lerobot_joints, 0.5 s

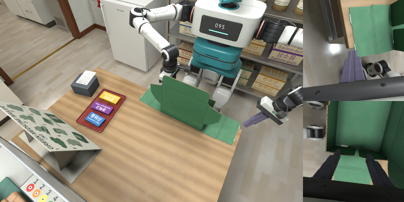R joints 100 30 -101 97 -80 84 -23, 455 -113 883, -3 1 -100, 100 -2 -3, 68. L joints 109 81 -122 113 -74 57 24, 415 307 837, 16 -41 -90, -3 -91 41, 0. Torso joints 304. Base. Camera 1057 178 1620, -52 -36 -77, -53 85 -4
{"right_j1.pos": 100.2, "right_j2.pos": 30.0, "right_j3.pos": -100.9, "right_j4.pos": 97.4, "right_j5.pos": -80.1, "right_j6.pos": 83.7, "right_j7.pos": -22.7, "right_grip.pos": 53, "left_j1.pos": 109.4, "left_j2.pos": 81.0, "left_j3.pos": -122.5, "left_j4.pos": 112.6, "left_j5.pos": -73.8, "left_j6.pos": 57.2, "left_j7.pos": 23.8, "left_grip.pos": 0, "t1.pos": 304.0, "forward.pos": 0.0, "left.pos": 0.0, "turn_left.pos": 0.0}

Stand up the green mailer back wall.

{"right_j1.pos": 99.7, "right_j2.pos": 30.0, "right_j3.pos": -101.6, "right_j4.pos": 98.1, "right_j5.pos": -82.0, "right_j6.pos": 82.5, "right_j7.pos": -21.9, "right_grip.pos": 53, "left_j1.pos": 108.6, "left_j2.pos": 80.2, "left_j3.pos": -122.4, "left_j4.pos": 109.6, "left_j5.pos": -70.2, "left_j6.pos": 59.2, "left_j7.pos": 20.3, "left_grip.pos": 0, "t1.pos": 303.5, "forward.pos": 0.2, "left.pos": 0.0, "turn_left.pos": 0.0}
